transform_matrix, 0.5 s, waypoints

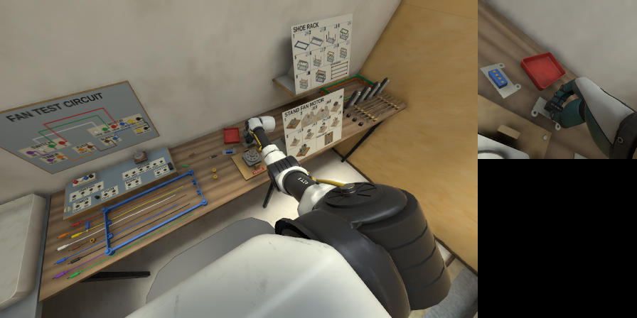R 585 -403 841, -1 1 -100, 100 1 -1, 14, tips 15 33 124, 23 62 125, 6 62 125, -10 42 57, -22 42 51. Base. Head -29 55. Camera 55 -38 1553, 50 -28 -82, -49 -87 0
matrix: -0.006 1.000 -0.010 0.585 1.000 0.006 0.010 -0.403 0.010 -0.010 -1.000 0.841; gripper: 0.014; thumb: 0.015 0.033 0.124; index: 0.023 0.062 0.125; middle: 0.006 0.062 0.125; ring: -0.010 0.042 0.057; little: -0.022 0.042 0.051
base: 0.000 0.000 0.000
head: -0.507 0.958

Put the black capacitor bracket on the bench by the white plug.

matrix: -0.005 1.000 -0.008 0.585 1.000 0.005 -0.005 -0.403 -0.005 -0.008 -1.000 0.825; gripper: 0.000; thumb: 0.017 0.052 0.117; index: 0.023 0.053 0.122; middle: 0.005 0.052 0.121; ring: -0.011 0.043 0.056
head: -0.511 0.957
